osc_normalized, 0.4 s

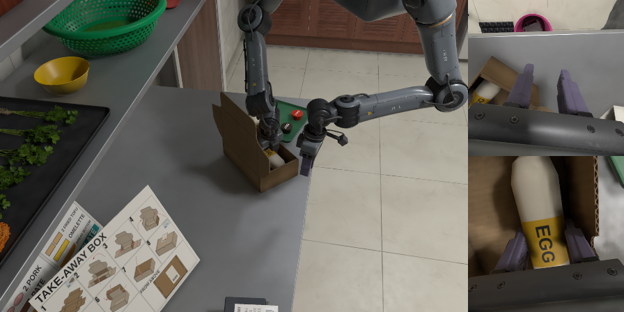R 310 -54 31, -6 -20 -98, -99 -14 9, 50. L 290 192 163, 14 2 -99, 72 68 11, 36. Base. Camera 863 1068 1155, -26 -70 -67, -92 39 -5

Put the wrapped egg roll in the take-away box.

[-0.005, 0.000, -0.051, -0.003, 0.002, -0.001, -0.39, 0.000, 0.000, 0.000, 0.000, 0.000, 0.000, 0.23, 0.000, 0.000, 0.000]
